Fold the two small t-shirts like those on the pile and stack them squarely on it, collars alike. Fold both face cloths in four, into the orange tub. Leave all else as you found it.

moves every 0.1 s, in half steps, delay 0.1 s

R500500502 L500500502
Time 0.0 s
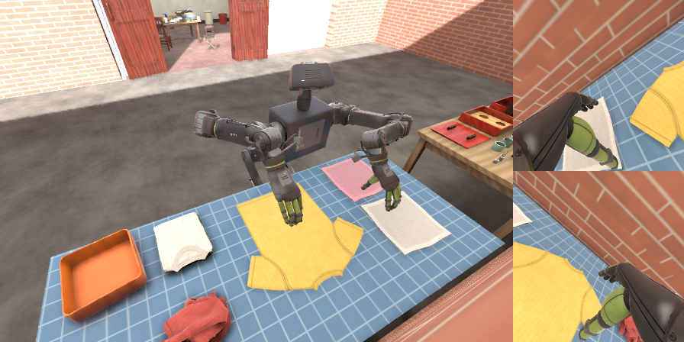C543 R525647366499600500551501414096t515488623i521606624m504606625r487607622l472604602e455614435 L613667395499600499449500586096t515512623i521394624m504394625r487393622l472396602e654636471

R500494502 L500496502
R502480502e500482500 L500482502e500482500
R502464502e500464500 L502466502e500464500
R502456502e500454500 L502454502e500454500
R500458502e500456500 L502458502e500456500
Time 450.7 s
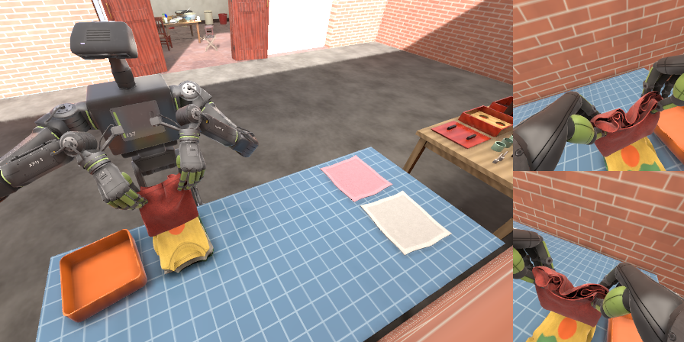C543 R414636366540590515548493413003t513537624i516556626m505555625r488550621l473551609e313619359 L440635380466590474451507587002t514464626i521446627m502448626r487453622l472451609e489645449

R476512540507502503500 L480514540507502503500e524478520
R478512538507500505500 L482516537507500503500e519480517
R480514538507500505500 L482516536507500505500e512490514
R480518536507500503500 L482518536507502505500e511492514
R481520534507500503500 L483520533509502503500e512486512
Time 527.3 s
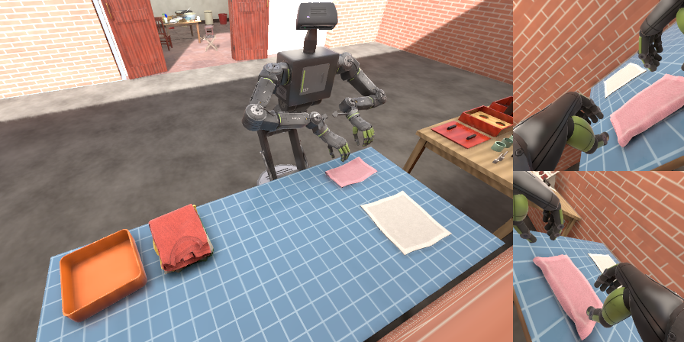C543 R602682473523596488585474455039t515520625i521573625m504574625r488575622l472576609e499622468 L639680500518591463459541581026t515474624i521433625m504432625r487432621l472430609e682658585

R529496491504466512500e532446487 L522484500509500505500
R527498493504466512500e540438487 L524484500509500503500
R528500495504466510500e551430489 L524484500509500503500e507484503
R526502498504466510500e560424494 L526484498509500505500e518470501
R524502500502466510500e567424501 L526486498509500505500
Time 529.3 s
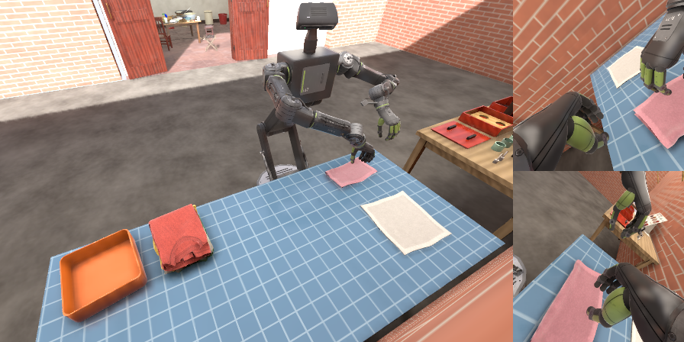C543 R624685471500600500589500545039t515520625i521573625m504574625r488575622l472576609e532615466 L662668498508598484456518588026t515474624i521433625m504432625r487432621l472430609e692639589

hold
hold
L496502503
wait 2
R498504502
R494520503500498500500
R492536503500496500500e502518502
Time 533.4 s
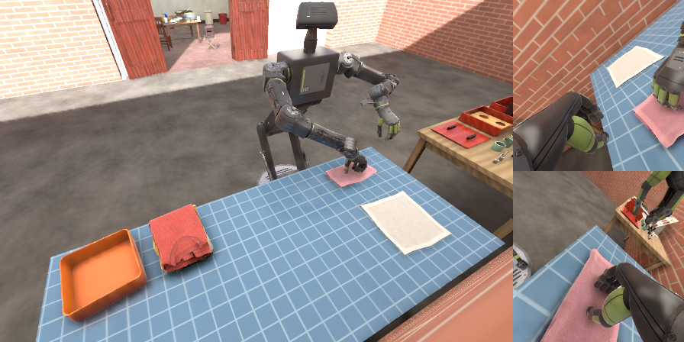C543 R621703473500600500586500550038t515520625i521573626m504573626r488574622l472575609e533627467 L662668498508598484456518588026t515474624i521433625m504432625r487432621l472430609e692638589

R496506501t500505500i500494500m500494500r500495500l500494500
Rt500505500i500494500m500495500r500495500l500495500
R496508501t500505500i500494500m500495500r500495500l500495500
Rt500505500i500493500m500494500r500495500l500495500
Rt500506500i500493500m500495500r500495500l501495500
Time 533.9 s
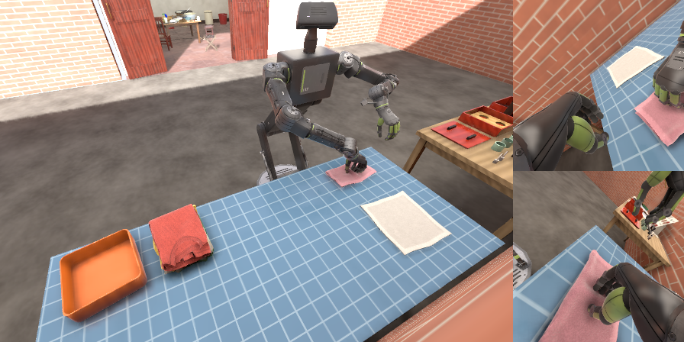C543 R621703473500600500586500550024t515526625i521564626m504565625r488565622l472566609e533627467 L662668498508598484456518588026t515474624i521433625m504432625r487432621l472430609e692638589

Rt500506500i500493500m500495500r500495500l501495500
Rt500507500i500492500m500495500r500495500l500495500
Rt500507499i500492499m500495500r500495500l500495500
Rt500508499i500491499m500495500r500495500l500495500
Rt500508499i500491498m500494500r500495500l500495500
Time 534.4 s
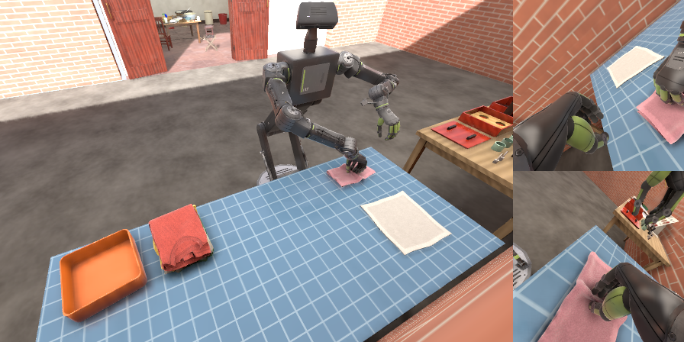C543 R621703473500600500586500550010t515531625i521556627m504557626r488558622l472558609e533627467 L662668498508598484456518588026t515474624i521433625m504432625r487432621l472430609e692638589

Rt500503499i500496499m500494500r500494500l500495500
Rm500494499r500494500l500495500
Ri500498499m500493499r500494500l500495500
R494508501m500495499r500495499l500496500
Rt501515496i499491497m501496498
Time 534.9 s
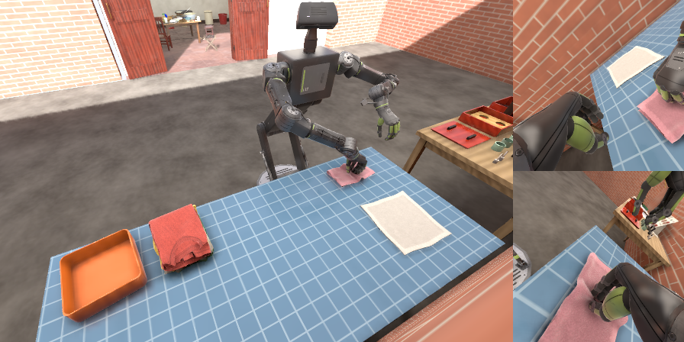C543 R621703473500600500586500550008t514530625i521554626m503552627r488549622l472550609e533627467 L662668498508598484456518588026t515474624i521433625m504432625r487432621l472430609e692638589

Rt503527491i499485494m501494496
Rt504535485i498480491m501491494r500499500
R496508501
hold
hold
Rm501489495
Rt504532486i497480491
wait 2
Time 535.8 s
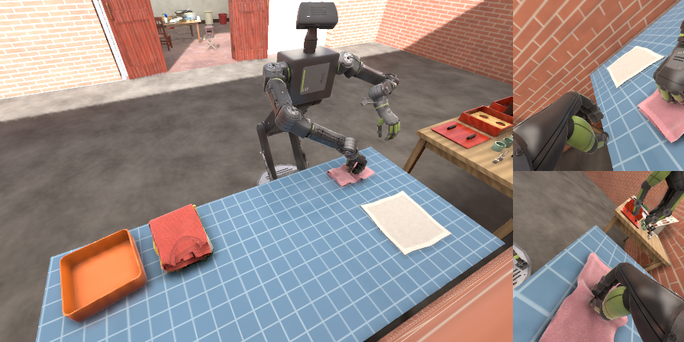C543 R621703473500600500586500550003t514535624i520553626m504553626r488548622l472549609e533627467 L662668498508598484456518588026t515474624i521433625m504432625r487432621l472430609e692638589

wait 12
R496498501
R496488503502500500500
R496480503m500488494
R496474501i499479491
R498472500
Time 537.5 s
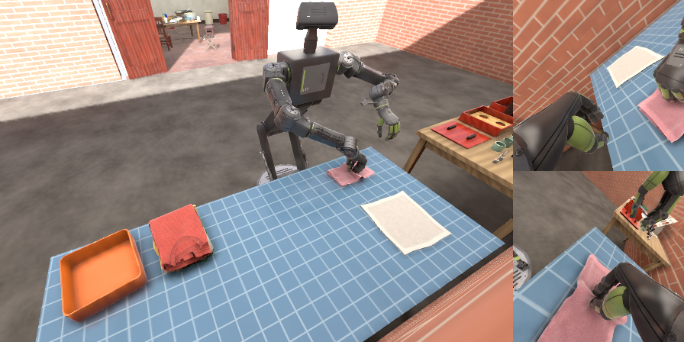C543 R621700473500600500586499550003t514535624i520553626m503553626r488547622l472549609e531625467 L662668498508598484456518588026t515474624i521433625m504432625r487432621l472430609e692638589

R498474502
R498474502t505533485m503488494
R498476502
R498486500500502502500
R498496500i499480491
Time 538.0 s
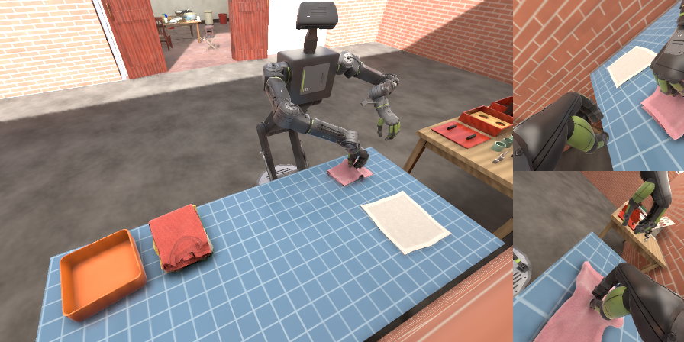C543 R620693473500600500587499550003t514535624i520551626m506553626r488547622l472549609e530621466 L662668498508598484456518588026t515474624i521433625m504432625r487432621l472430609e692638589

R498500502500500500500m499487494
hold
Rt504534485
hold
R498496502
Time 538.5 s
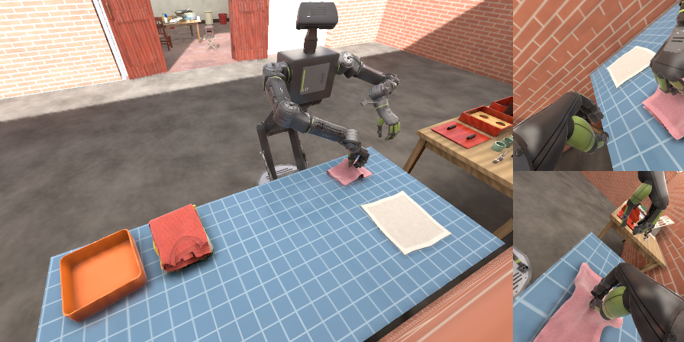C543 R620693473500600501587500550003t515534625i521551626m504553627r488547622l472549609e530621466 L662668498508598484456518588026t515474624i521433625m504432625r487432621l472430609e692638589

R498476502
R500454502e499468496
R500444502e497462496
R498444502498498500500e495466497
R498446500e493466497
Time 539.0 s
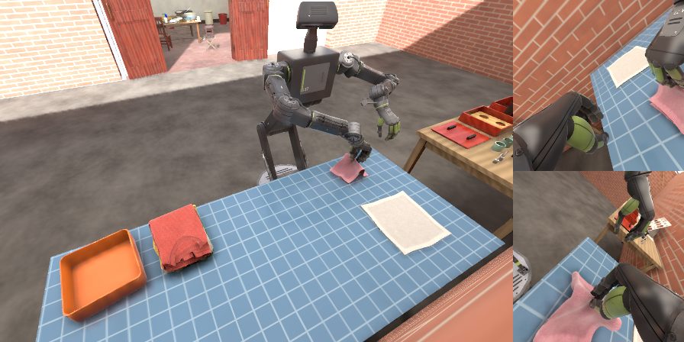C543 R621681473500600500587500550003t515534625i521551626m504553627r488547622l472549609e529614465 L662668498508598484456518588026t515474624i521433625m504432625r487432621l472430609e692638589

R498450500500500500500
R500450498500504498500
R497458496500508500500
R495462493500514500500
R492462489500522500500
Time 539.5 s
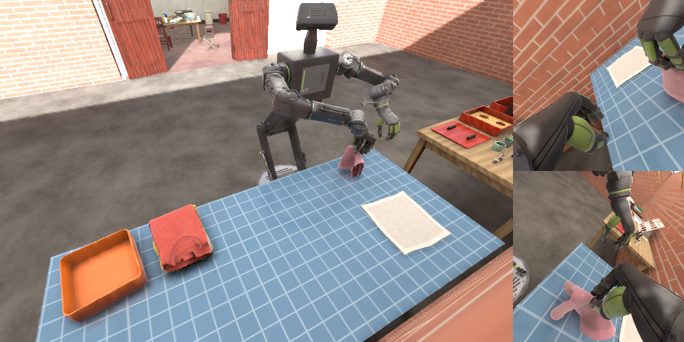C543 R620669472500600500589500545003t514534625i521551626m504553627r488547622l472549609e527606465 L662668498508598484456518588026t515474624i521433625m504432625r487432621l472430609e692639589

R489464484500530500500
R489468482500534500500e478456504
R487470480500534500500e479454506
R487472480500534500500e479456508
R485476482500532500500e481456509
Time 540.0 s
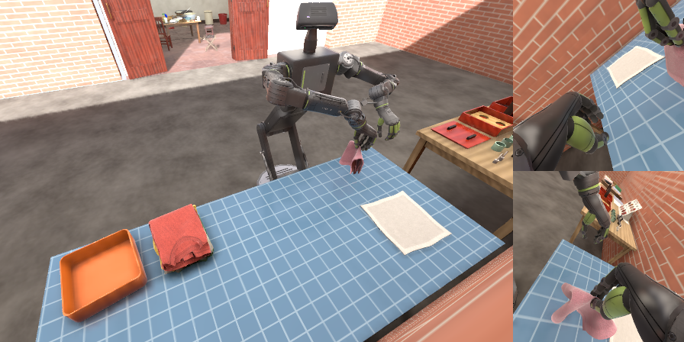C543 R618660466500600500599500516002t513534625i521551626m504553627r488547622l472549609e521595466 L662669498508598484456518588026t515474624i521433625m504432625r487432621l472430609e692639589

R485478484500530500500
R485478484500530500500
R483480485500530498500
R483480485500530498500
R483478485500530498500
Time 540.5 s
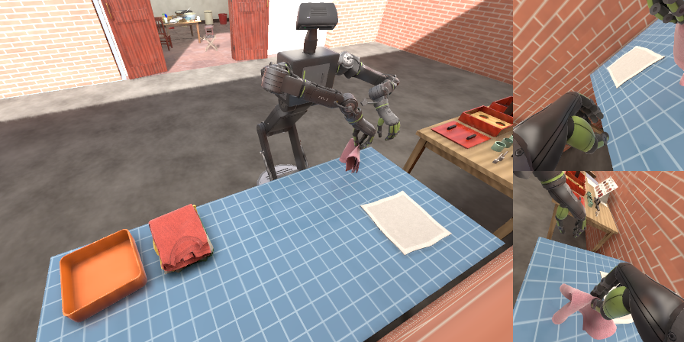C543 R614654462501600500599499488002t512534625i521550626m504554627r488547622l472549609e516585469 L662668498508598484456518588026t515474624i521433625m504432625r487432621l472430609e692639589

R483480485500530498500
R481482485500530498500m501486493e492462515
R481482485500528498500e495462517
R481484485500528498500e492470515
R481486485498528498500i497481491e487488508
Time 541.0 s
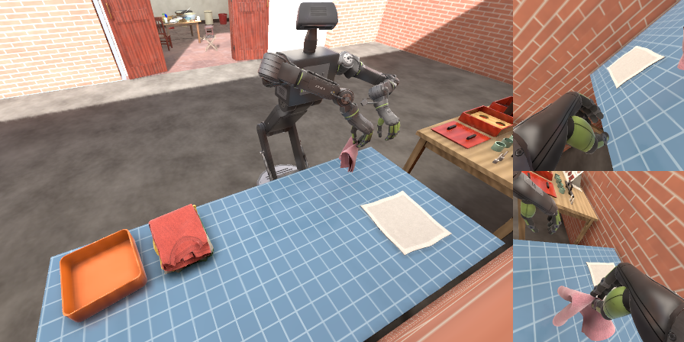C543 R609649457503600499592497461002t510535624i521550626m502553627r488547622l472549609e514576473 L662669498508598484456518588026t515474624i521433625m504432625r487432621l472430609e692639589

R481486485498528498500e484498503
R481488485500528498500t509535485
R480490487500526498500
R480492487498524498500
R482492489498524498500m503485493
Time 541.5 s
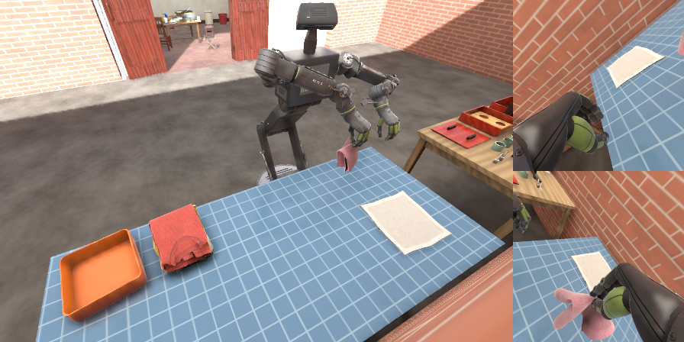C543 R604646452504600497580495440002t510535625i522549625m502554627r488548622l472549609e510574474 L662668498508598484456518588026t515474624i521433625m504432625r487432621l472430609e692639589

R482494489498524498500
R482496489498522498500
R482496489498520498500
R482498491498518498500
R482500491498518498500
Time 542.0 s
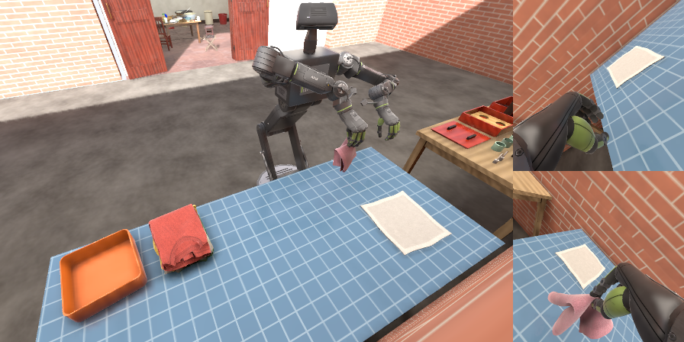C543 R600644449505600494566492425001t511535625i522549625m508555628r487548622l472549609e508572475 L662668498508598484456518588026t515474624i521433625m504432625r487432621l472430609e692639589

R485500492498516498500
hold
R496500501500504500500
hold
hold
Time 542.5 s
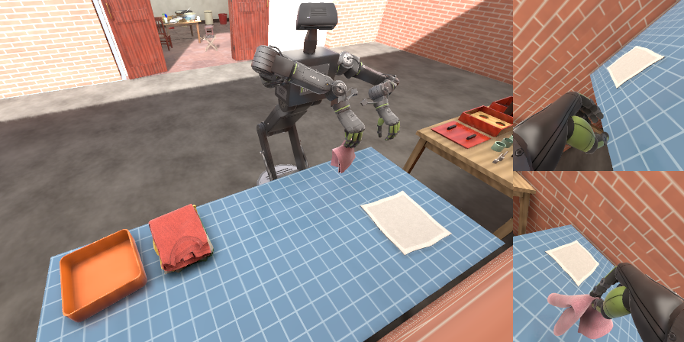C543 R598644448506600493559491420001t510535625i522548625m509555628r487548622l472549609e508572475 L662668498508598484456518588026t515474624i521433625m504432625r487432621l472430609e692639589

hold
hold
R500502502
hold
R498502502
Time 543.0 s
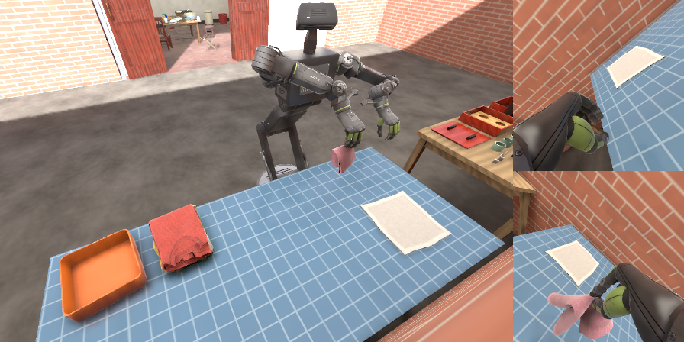C543 R598644448505600493559491420001t510535625i522548625m509555628r487548622l472549609e508572475 L662668498508598484456518588026t515474624i521433625m504432625r487432621l472430609e692639589

hold
hold
hold
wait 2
B500499500
B500495500
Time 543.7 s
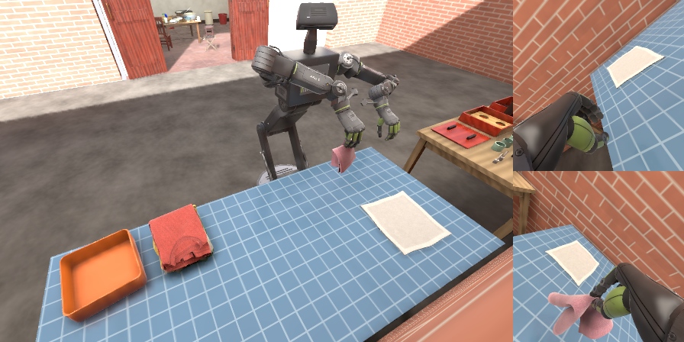C543 R598644448505600493559491420001t510535625i522548625m509555628r487548622l472549609e508572475 L662668498508598484456518588026t515474624i521433625m504432625r487432621l472430609e692639589

B501490500
B501486500
B501481500
B501476500
B502472501
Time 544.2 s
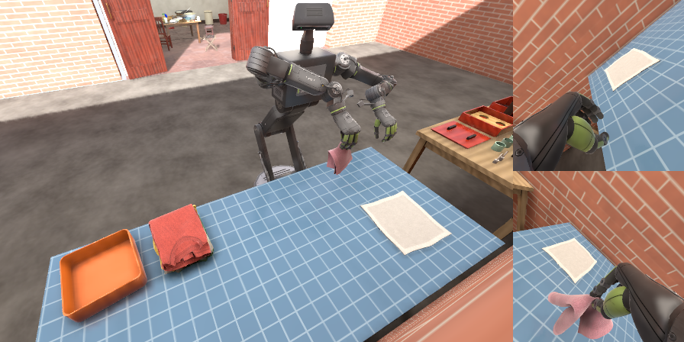C543 R591644444505600493560491420001t510535625i522548625m509555628r487548622l472549609e500572471 L655668494508598484456518588026t515474624i521433625m504432625r487432621l472430609e684639585

B502468501
B502464501
B502460500
B502456500
B503452501
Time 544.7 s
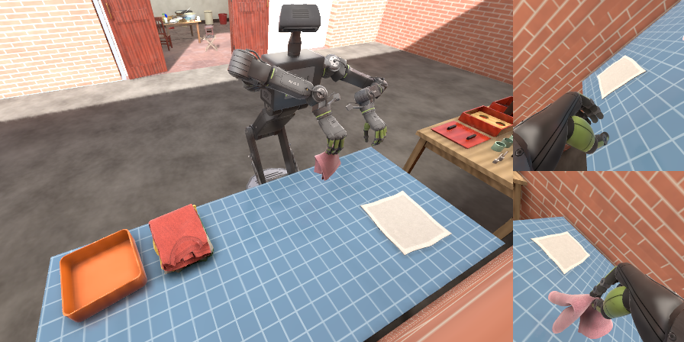C543 R573644434505600493560491420001t510535625i522548625m509555628r487548622l472549609e483572461 L637668484508598484456518588026t515474624i521433625m504432625r487432621l472430609e666639575

B503449501
B503446501
B503442501
B504440501
B504437500
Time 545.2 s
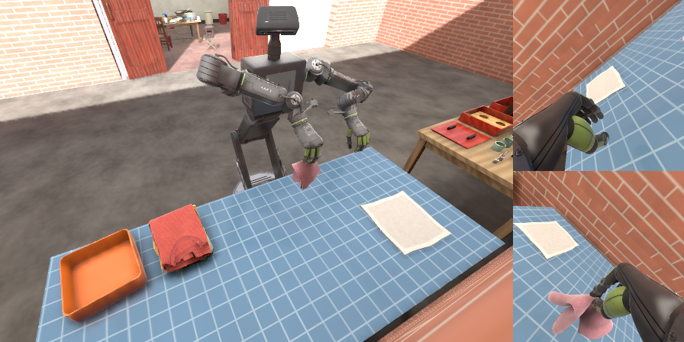C543 R547644420505600493560491421001t511535625i522548625m509555628r487548622l472549609e456572446 L610668470508598484455518588026t515474624i521433625m504432625r487432621l472430609e640639561

B504435500
B504433501
B504432501
B504430501
B504429501
